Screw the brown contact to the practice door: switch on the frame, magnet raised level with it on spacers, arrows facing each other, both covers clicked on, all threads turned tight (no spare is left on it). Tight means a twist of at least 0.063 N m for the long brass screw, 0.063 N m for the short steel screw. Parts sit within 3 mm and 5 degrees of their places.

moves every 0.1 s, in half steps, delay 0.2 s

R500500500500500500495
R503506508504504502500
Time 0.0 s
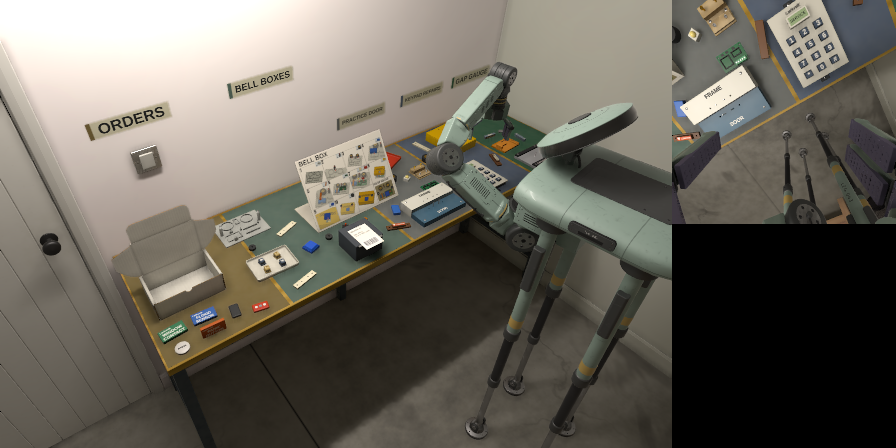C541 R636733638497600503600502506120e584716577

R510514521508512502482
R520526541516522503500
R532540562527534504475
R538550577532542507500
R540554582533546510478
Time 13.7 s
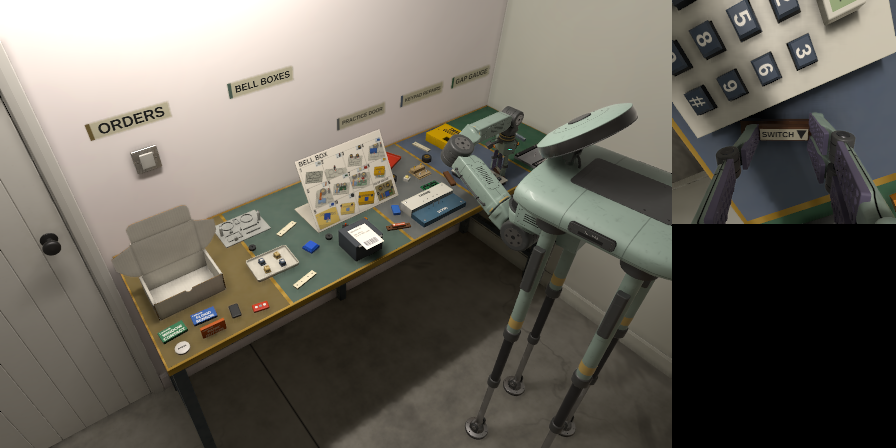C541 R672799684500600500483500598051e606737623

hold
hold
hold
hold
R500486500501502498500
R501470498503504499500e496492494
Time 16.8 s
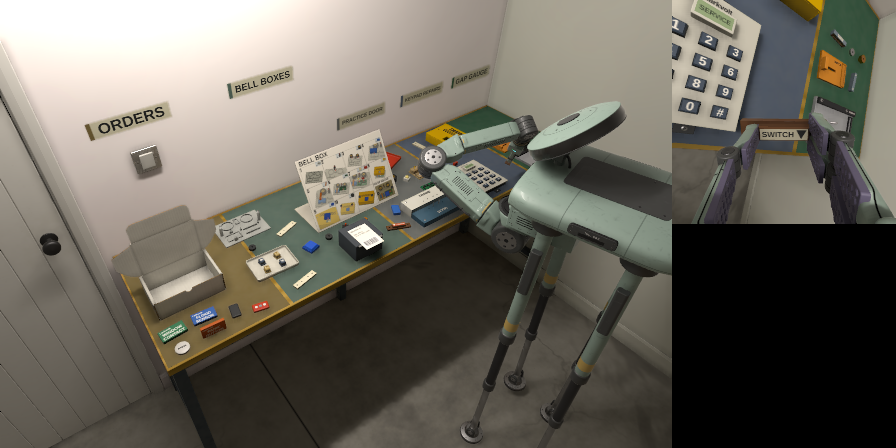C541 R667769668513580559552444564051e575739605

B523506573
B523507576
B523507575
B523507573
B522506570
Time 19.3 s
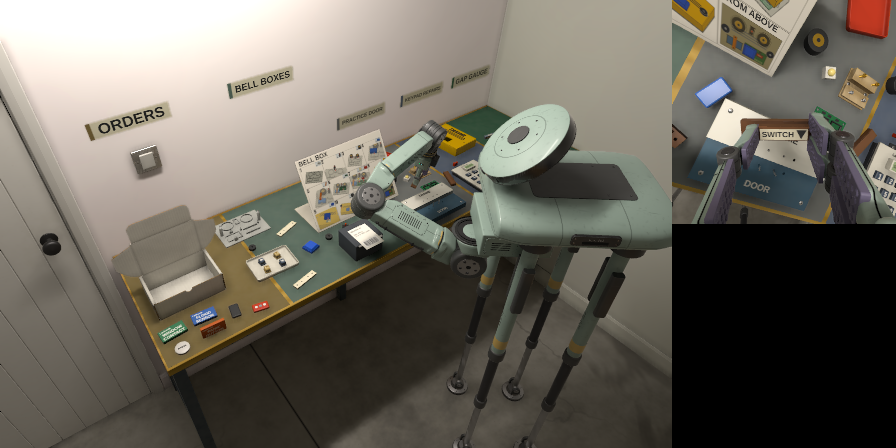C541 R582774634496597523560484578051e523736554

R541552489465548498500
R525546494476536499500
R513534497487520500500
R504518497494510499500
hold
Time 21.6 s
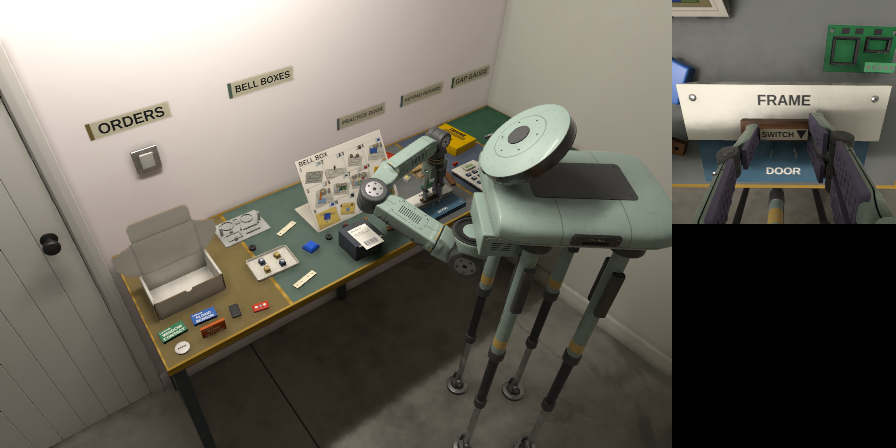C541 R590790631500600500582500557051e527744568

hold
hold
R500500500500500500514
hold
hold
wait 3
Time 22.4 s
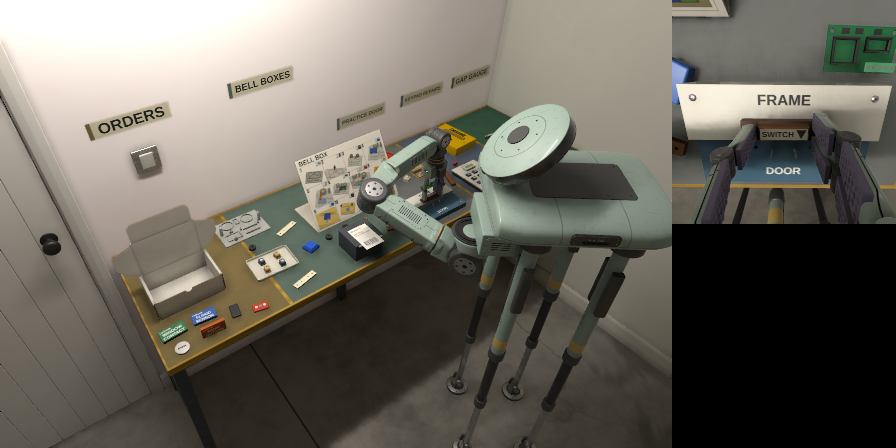C541 R590790631500600500582500557065e527744568

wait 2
R500494500
R500486500
R500476500
R498468499502500501504
R492466494506500501500
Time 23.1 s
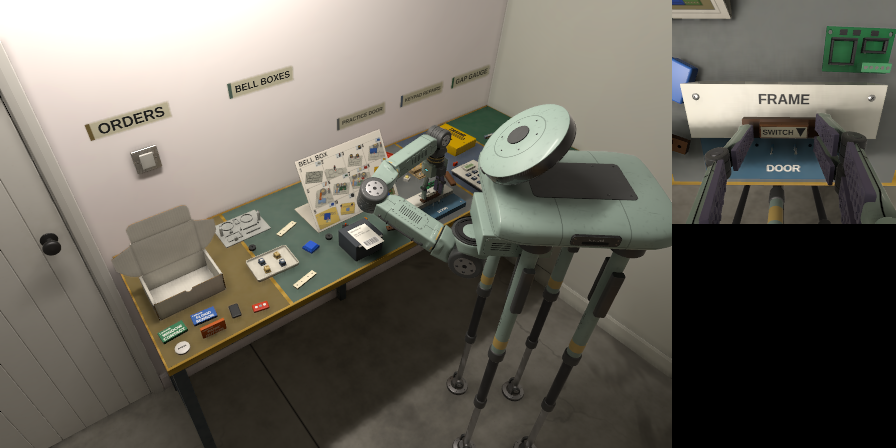C541 R590787631500600500582500557065e527743568

R479466483513498502517
R456460467526496506500
R432456453538496510524e453498388
R416466443544496515500e450516366
R408482442542494519519e456528358
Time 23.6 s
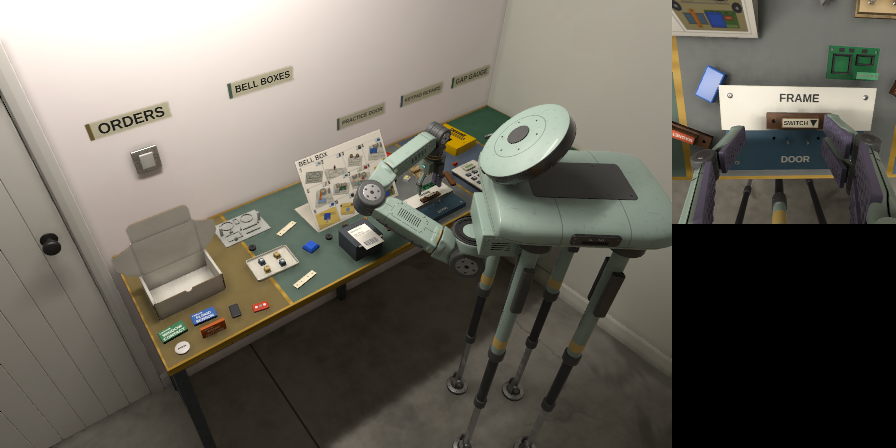C541 R578775623494597523581491557093e521739552

R408492443534494521500e470534367
R402496441524492523506e480540374
R403500439511492519500
R405500440497492514500
R406500438491492513500e516500401
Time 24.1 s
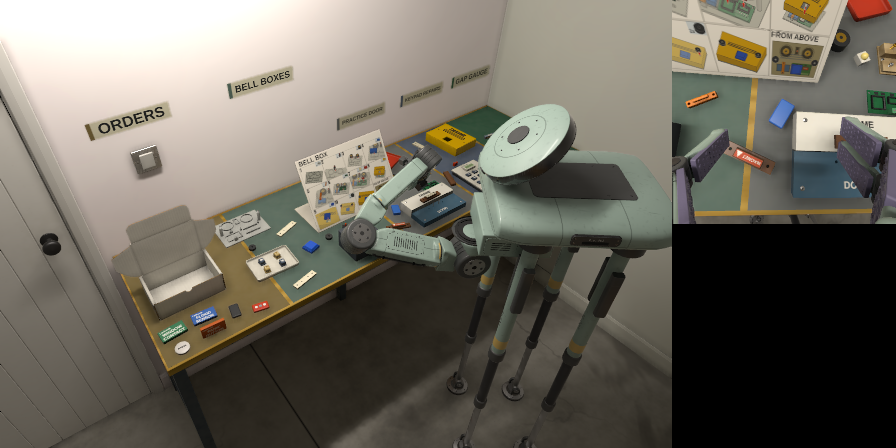C541 R555774608477586545580491560108e513749516

R407500436490490515500e525486399
R407500432492490516500e527500404
R408500433494490517500
R413500433494490517500
R413500428494490517500
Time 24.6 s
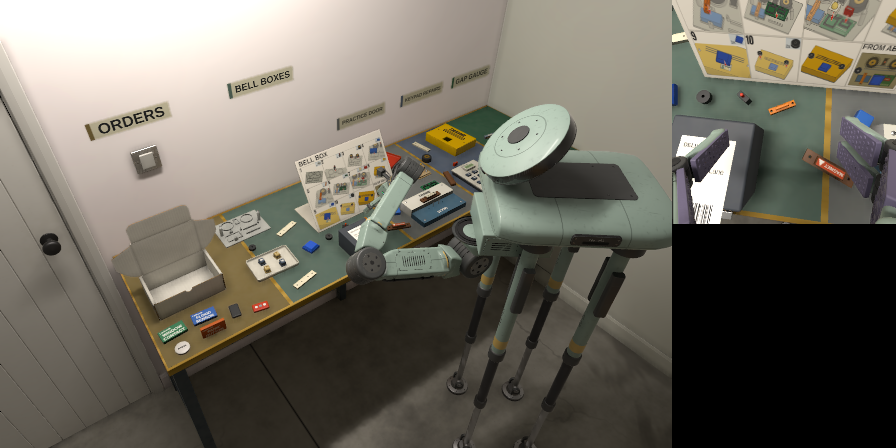C541 R530773590461585537575506566108e519752490

R415500424493490514500
R415500423489490513500e544504428
R417500419487490509500e553484428
R420500418488490507500
R423500417486490502500
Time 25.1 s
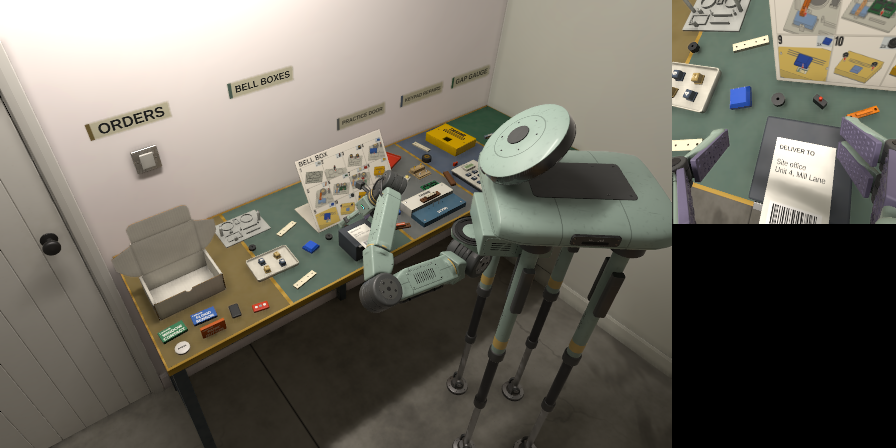C541 R506774570449582526567520571108e531755469

R424502418483490494500
R427502417481492480500
R429508418482494464500e517464493
R430520421485494457500e514448503
R433530427488494456500e502456514
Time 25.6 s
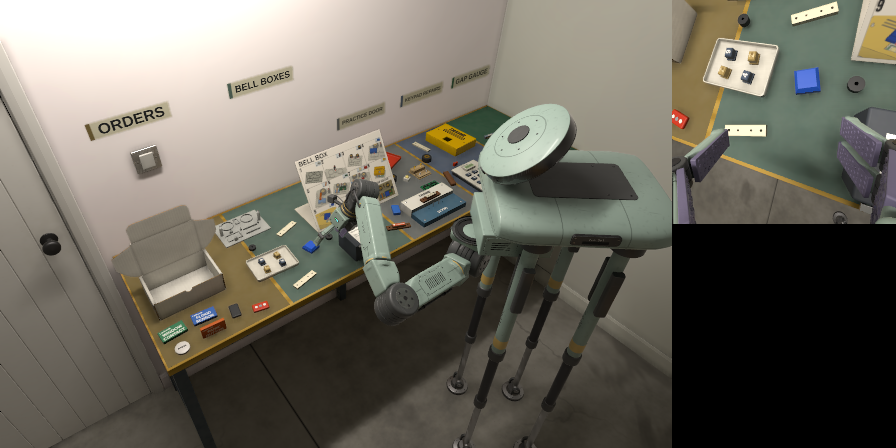C541 R486775547460591509565522573108e538752462

R438552436491494455500e484482523
R450566453493496459500e473494531
R468562471494496471500e480500523
R485544486496498485500
R494524495499498493500
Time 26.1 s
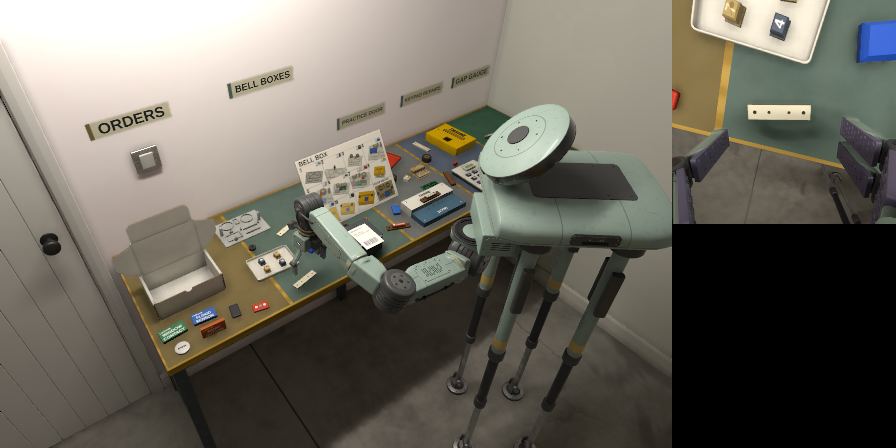C541 R471789531498600501566501575108e535747467

R498508499
R500500500499500502500
hold
R499500502
R499508502
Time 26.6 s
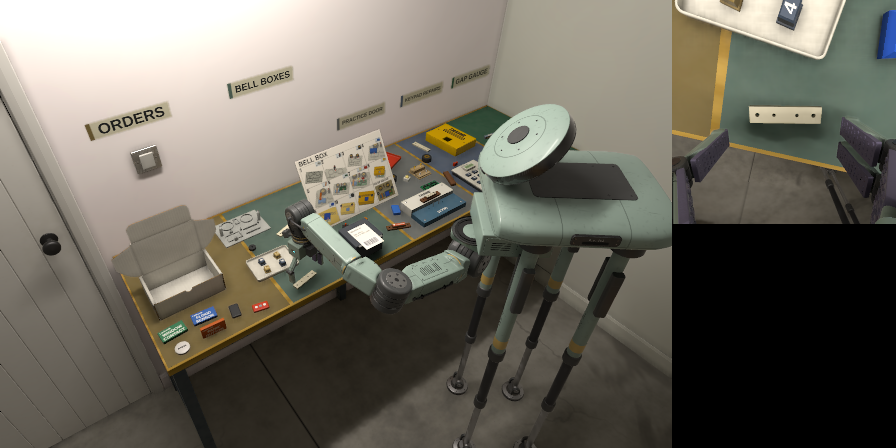C541 R470791530500600500566500575108e534748468

R500518504
R500528504500502500500
R500538504
R499538502
R500530500
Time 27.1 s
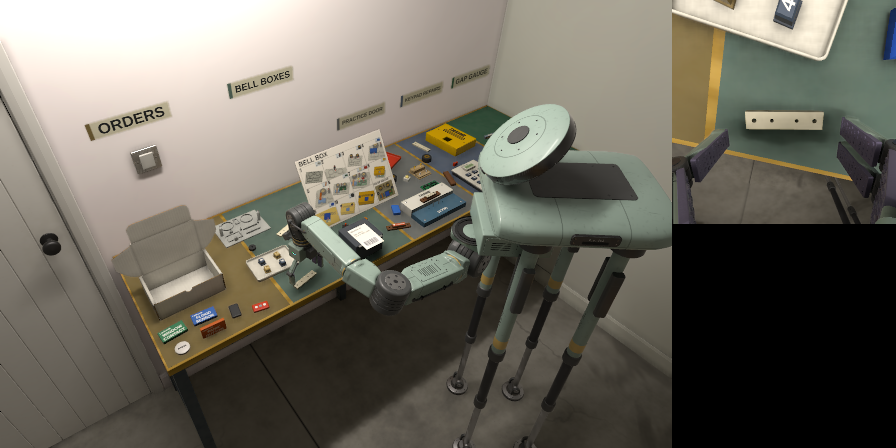C541 R470797531500600500567500574108e533751468

R500518500
R500510500
R500506500
hold
hold
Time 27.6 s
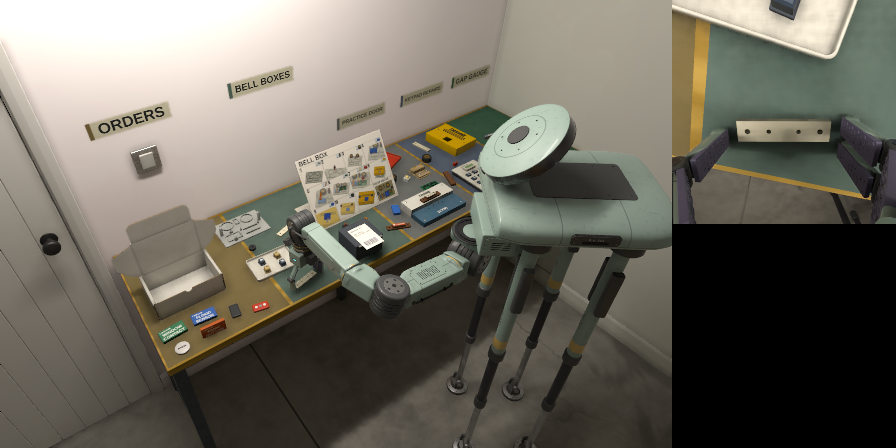C541 R470802531500600500567500574108e533753467

R500500500500500500474
hold
hold
hold
hold
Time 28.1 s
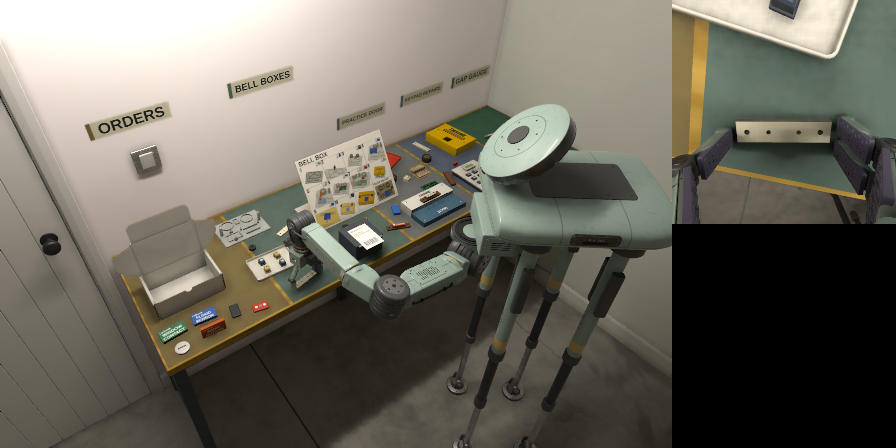C541 R470802531500600500567500574092e533753467

hold
hold
hold
hold
hold
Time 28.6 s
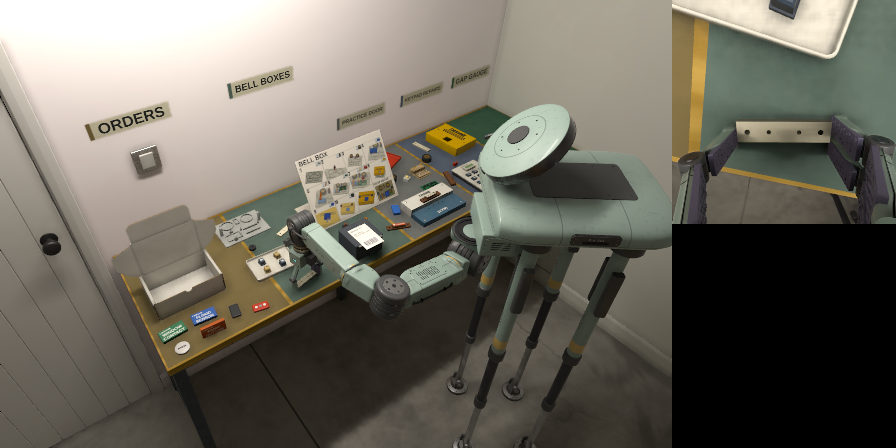C541 R470802531500600500567500574092e533753467

R500482500499500502500
R502460501499502506500
R508430506501502516500
R513410513504502529500
R522398520504504538500
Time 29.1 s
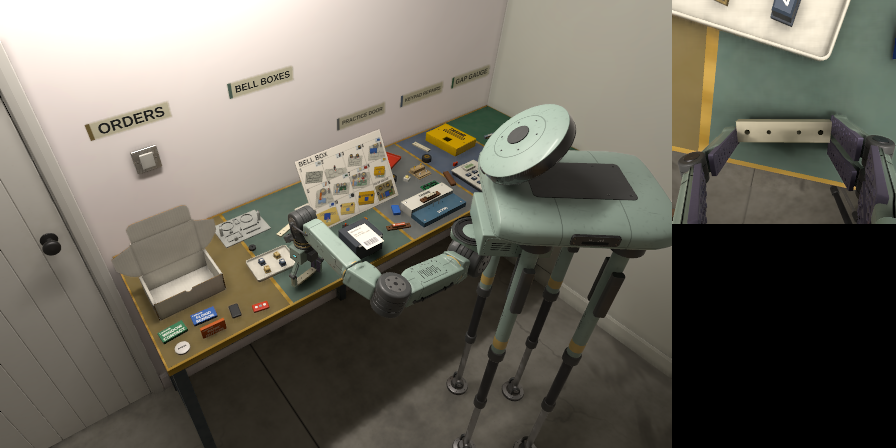C541 R471794532494600500567504574092e535749466

R526400524504504542500
R533406532507504546500
R542418541509504545500e541476476
R553434555512506539500e529486483
R560454568513506529500
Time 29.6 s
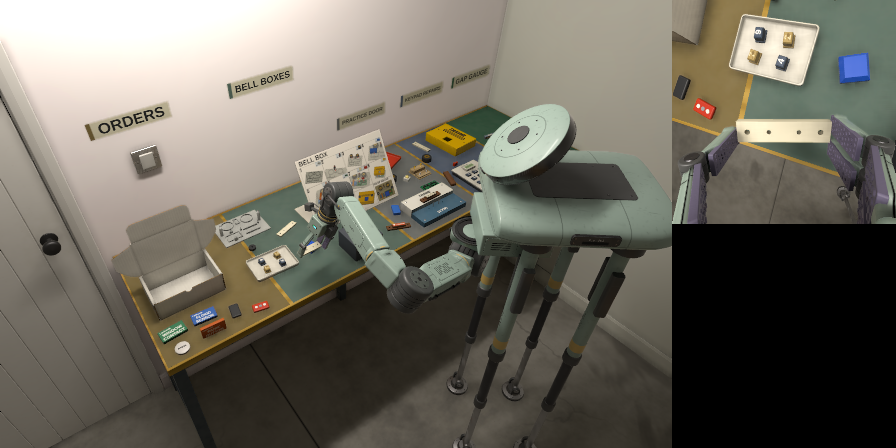C541 R479768540455589506563527572092e547738459

R568474576513508515500
R572490580513508504500e484492519
R574500581513508497500e455516532
R572502580512508493500e449516540
R575502579512510490500e460498540
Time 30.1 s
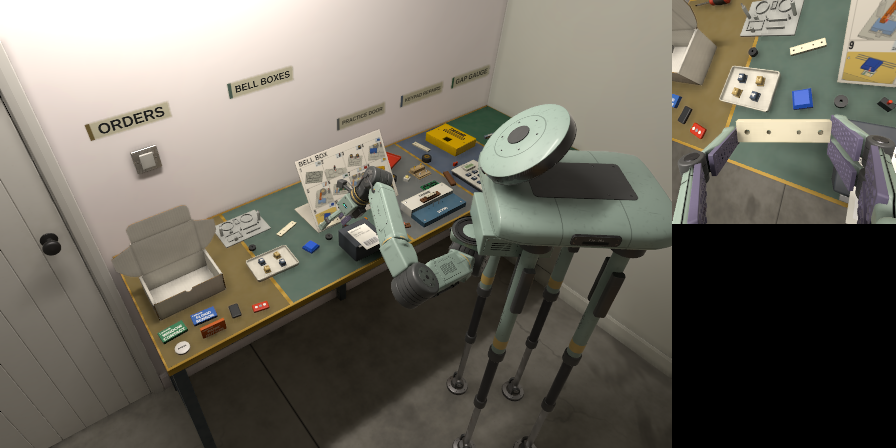C541 R500761562445581520565526572092e545736462

R577500574512510490500e471486541
R581500571510508489500e469486545
R584502570509508487500e449506562
R586502569504510482500e449502571
R586502565502508479500e465482567
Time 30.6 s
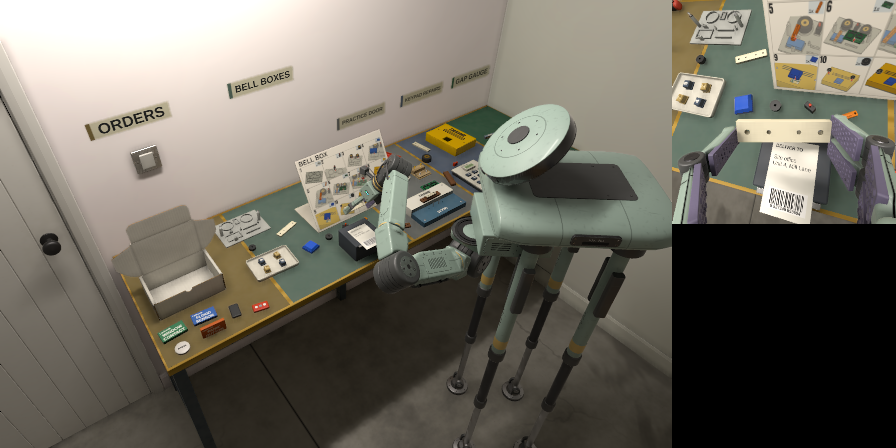C541 R522761582455583532572513568092e533735476

R591500560502508479500e464488578
R591500556501508480500e459502583
R593502555503508481500e468498587
R596502554502508483500e469502594
R598500550503508486500e477496591
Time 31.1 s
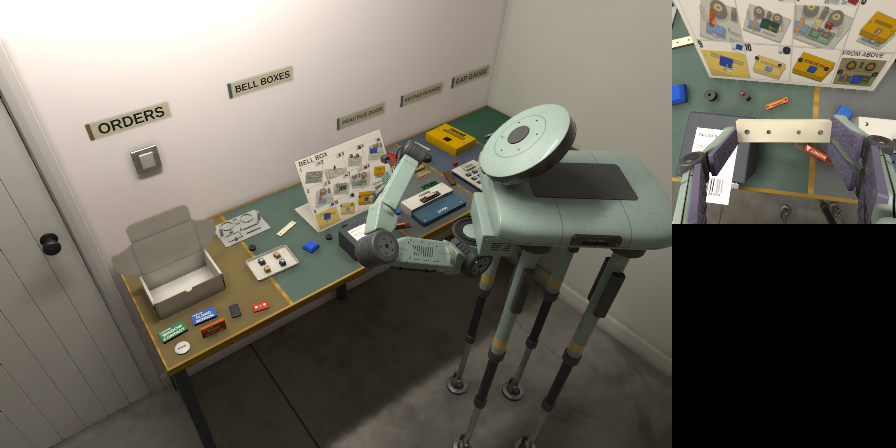C541 R544761597472589535577500563092e524732497

R598500550504508487500e482500596
R597502548506506487500e486504596
R599504549506506487500e493500595
R593512546500508487500e501504603
R593524546489508486500e509502614
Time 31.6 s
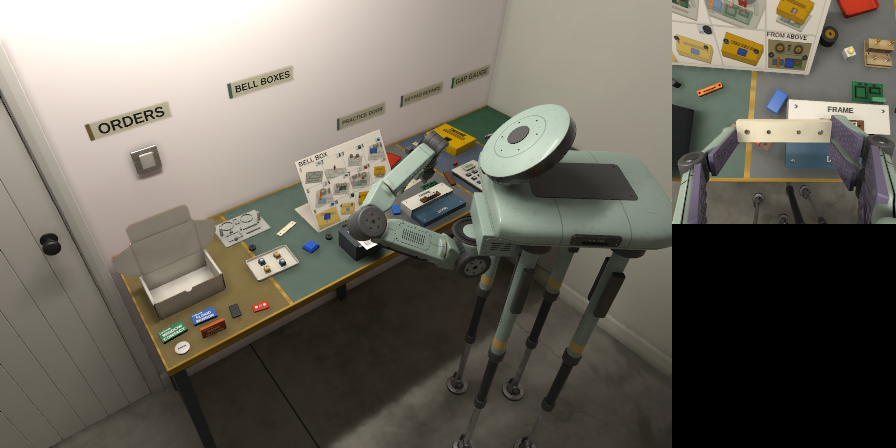C541 R571762610485591540580488558092e520731523

R582544542474506485500e516512626
R571562537462504486500e522526631
R556580532458504490500e526530615
R541586525461504494500e528528592
R524568514472502497500e518522558
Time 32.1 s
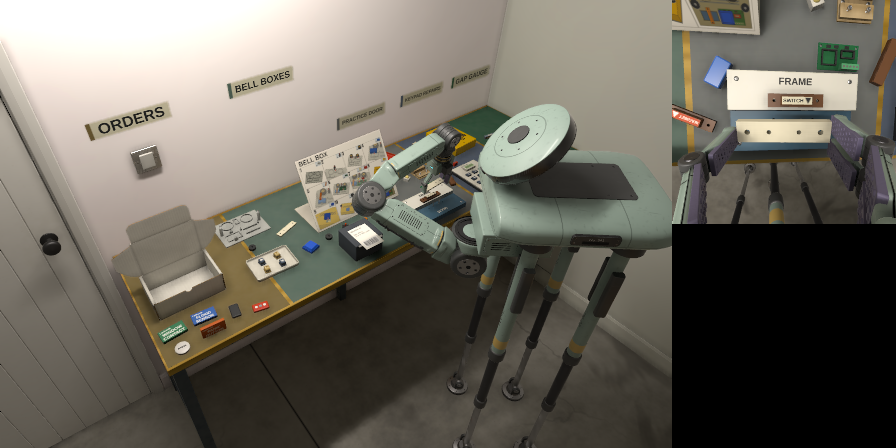C541 R592776621498599515582494557092e525735557

R513546506485502499500e508518533
R504522502494500499500
R500506500498500499500
hold
hold
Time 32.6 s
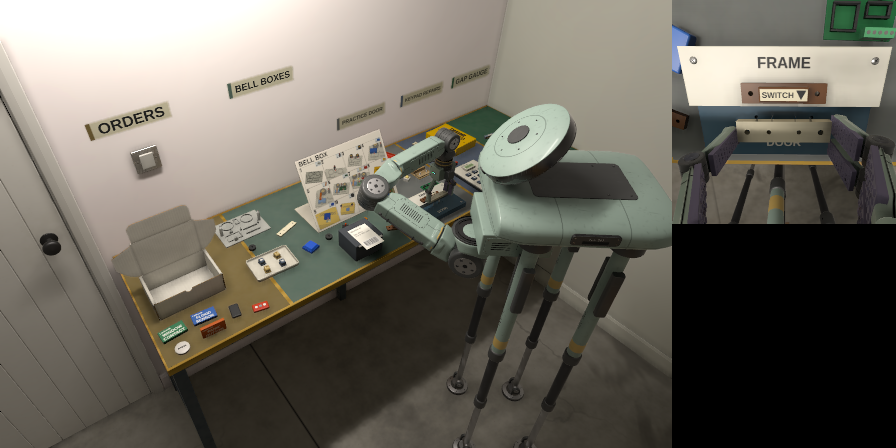C541 R595787623499600500583501556092e527739566

R500500500
R500504500
R500510500
R500512500
R500510500
R500510500
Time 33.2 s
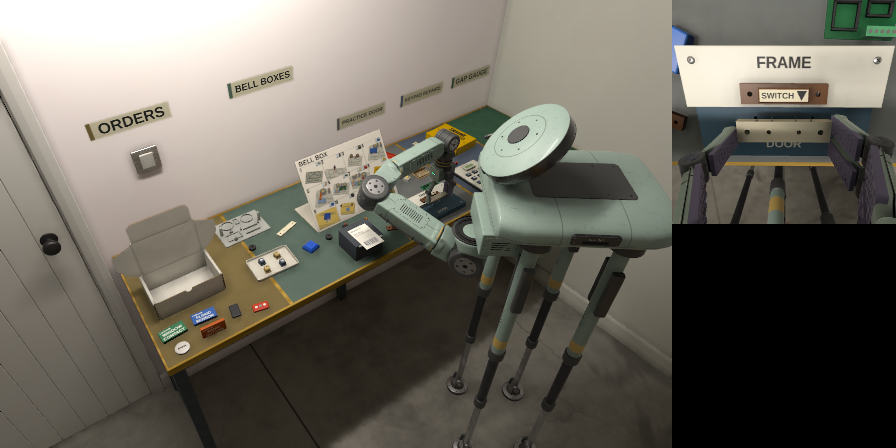C541 R595788623499600500583501556092e527740566

R500510500
R500510500
R500512500
R500512500
R500510500
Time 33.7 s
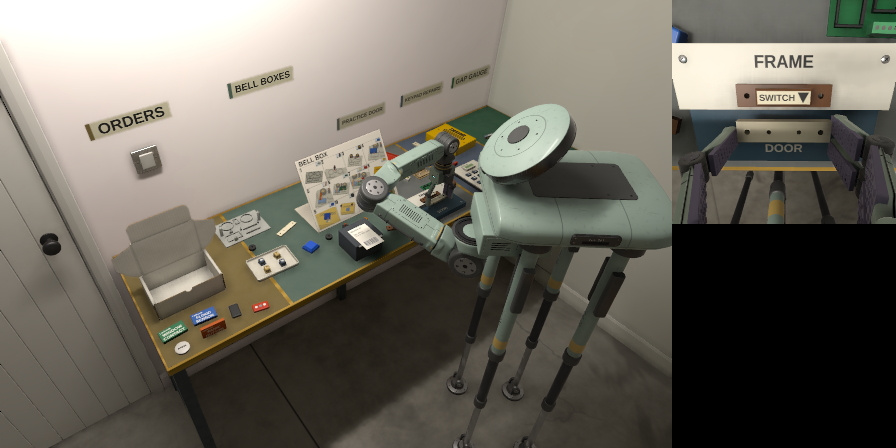C541 R595791623499600500583501556092e527741566

R500510500
R500510500
R500512500
R500512500
R500510500
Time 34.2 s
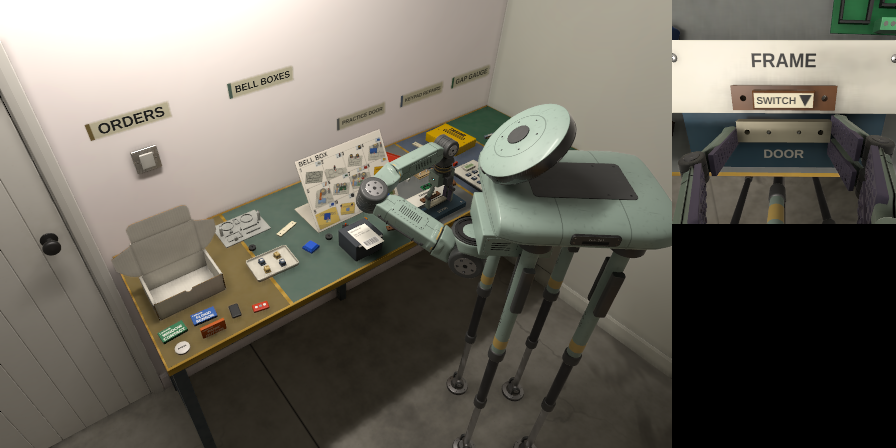C541 R595794623499600500583501556092e526742566

R500510500
R500510500
R500510500
R500500500
hold
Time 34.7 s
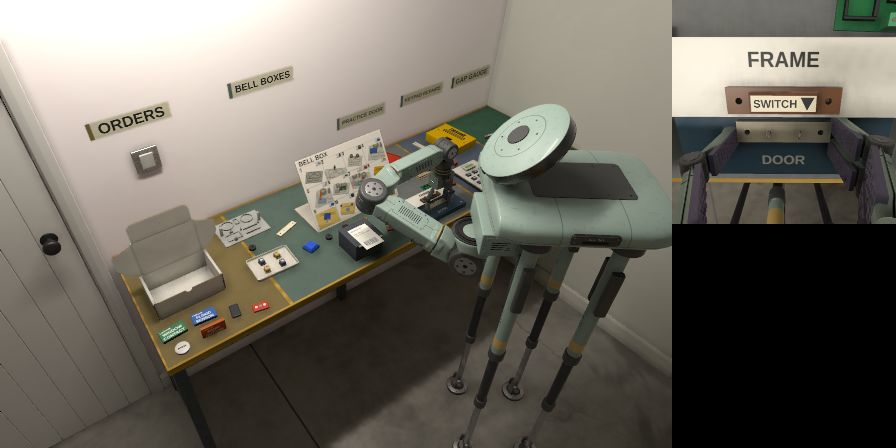C541 R595796623500600500583500556092e526743566

hold
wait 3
R500500500500500500514
hold
hold
hold
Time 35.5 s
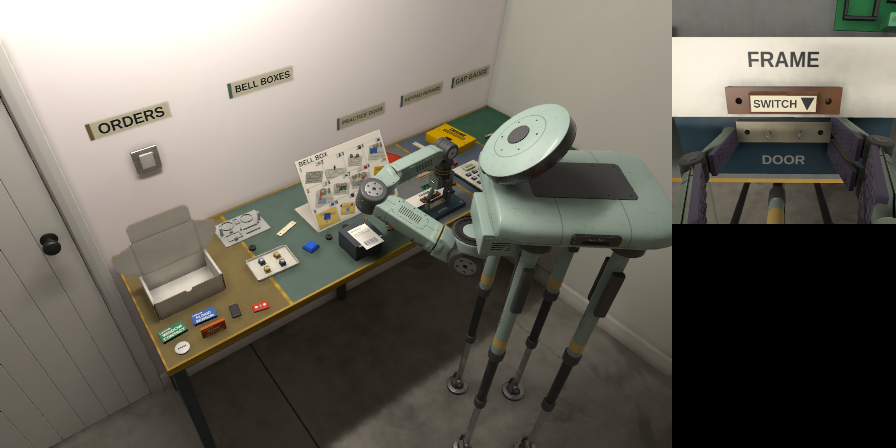C541 R595796623499600500583500556093e526743566

hold
hold
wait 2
R500494500
R500486500
R500476500
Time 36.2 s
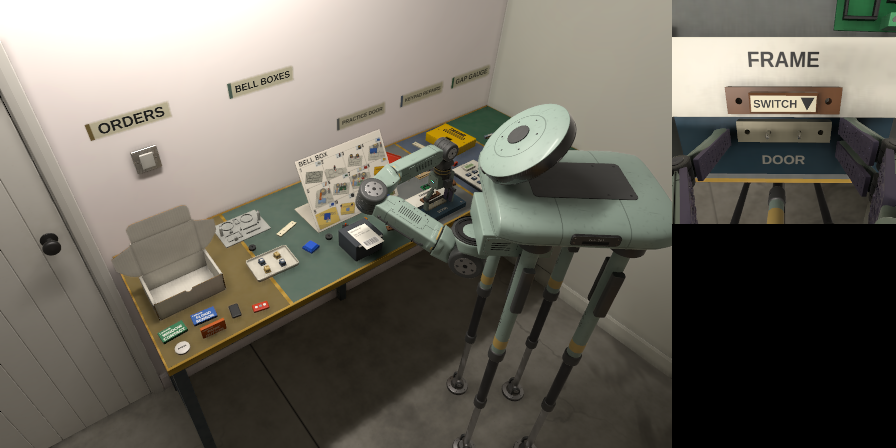C541 R595796623499600500583500556106e526743566

R498468499
R495464497506498501500
R486460493513496502500
R469446482523490503500
R452430474536486504503e468482406
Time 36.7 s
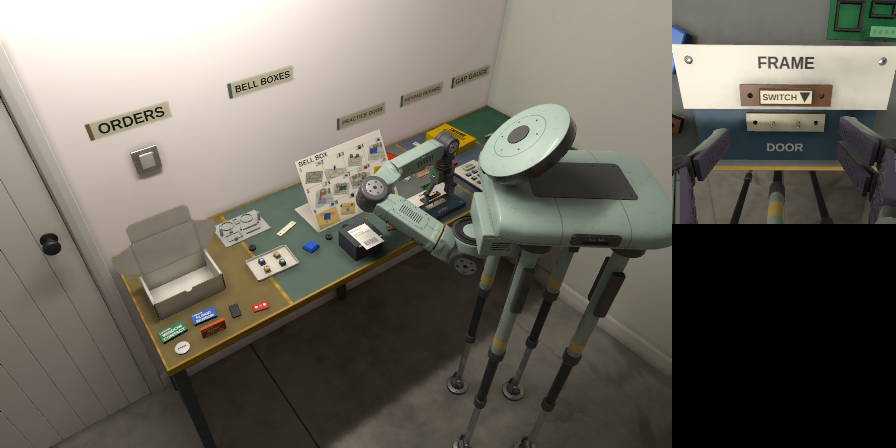C541 R593786622498600507581497558106e526739562

R439428465542484505500e464492387
R428436460540482509500e467502381
R419446456529482510500
R418456453516482508500
R414460449504482506500
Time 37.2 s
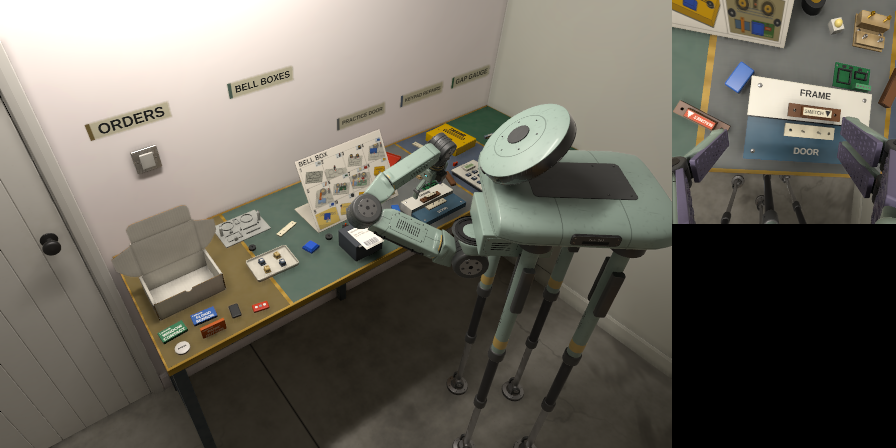C541 R574768612488592538572482567109e517737533

R412464448494482504500e499508430
R410464447491480505500e503502430
R412466448493480505500e517480415
R412466448495480506500e523478413
R413464446498480508500e519494425
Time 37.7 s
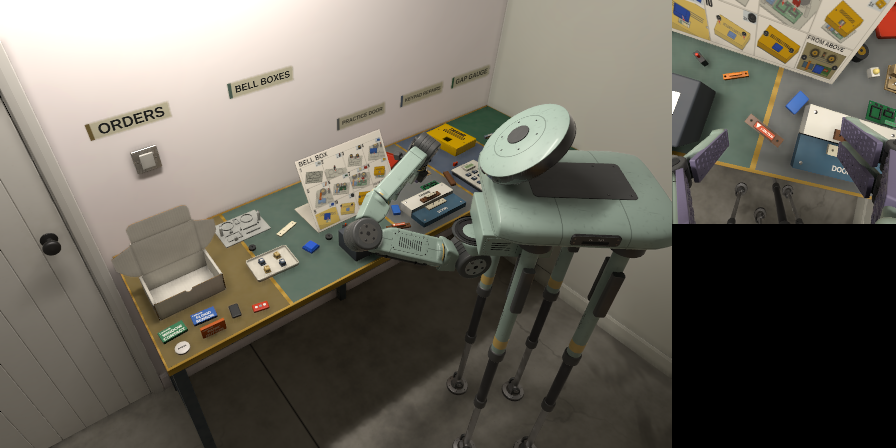C541 R553759599479592534561486578109e518738510

R412466448502480510500e527490422
R412466448503480513500e535482419
R410464447505480516500e534492427
R410462447506482519500e526506439
R414466449506482519500e521510452
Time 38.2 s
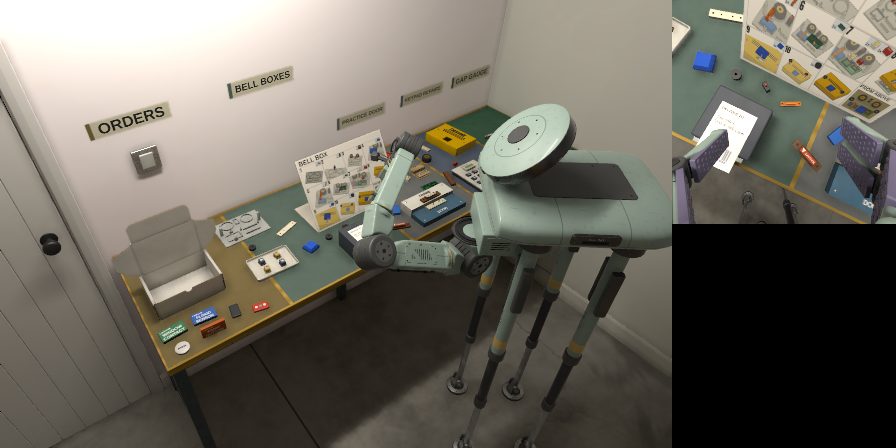C541 R529749584464588530547489588109e526735488

R412464448505480518500e534494445
R412464448502480514500e544478448
R411464445500480509500e536480462
R414466449499482506500e520492478
R414466449498482504500e512494488
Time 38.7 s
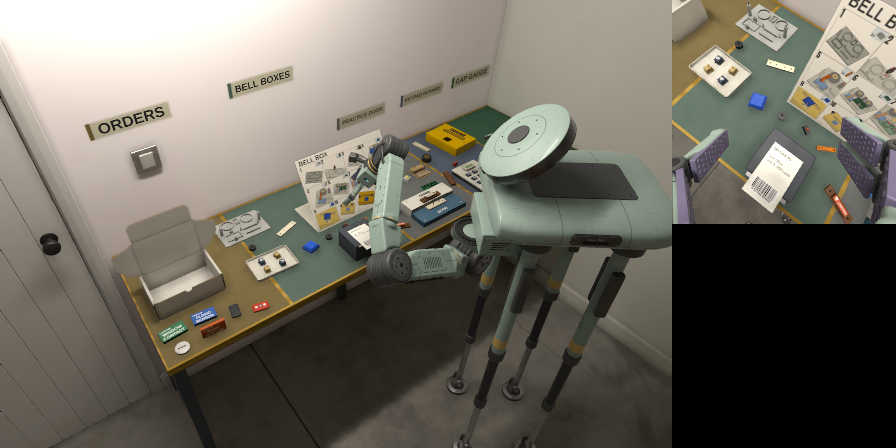C541 R503739568447582524531491595109e534734475

R413464446498480504500e510492494
R415464447500482504500
R414464449500482504500
R414466449500482504500
R413466450502482505500
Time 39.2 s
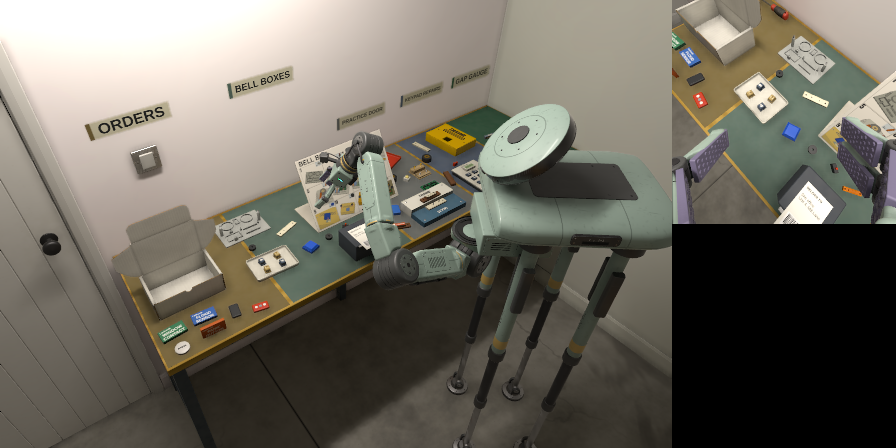C541 R479729553442580514514493599109e537732473

R413464450502482505500
R416464450502484505500e487498518
R421468452502486505500e482502522
R435476464503488504500
R459484480503492504500
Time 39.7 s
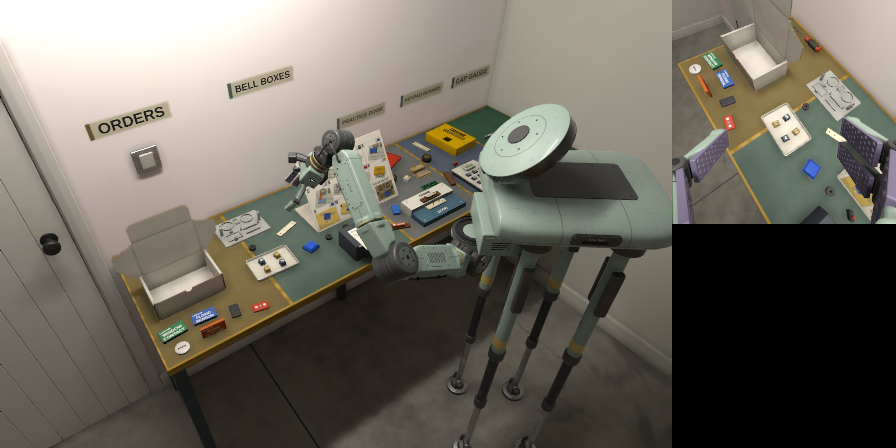C541 R458720540438578507500491600109e535729477

R481490493
R494498499
hold
hold
R500514513499502502500
